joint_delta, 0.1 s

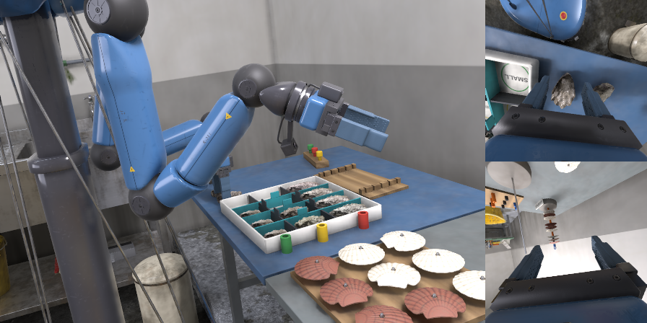R joints 32 -6 142 1 -72 0, 459 -452 327, 77 -47 -43, 52 85 0, 94. L joints 6 -24 126 0 -102 4, 283 238 42, 0 0 -100, -17 98 0, 63. Torso joints 697. Base. Camera 104 -1099 501, 18 95 -26, 97 -22 -13

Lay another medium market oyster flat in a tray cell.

L498500471500530502488 B500500500
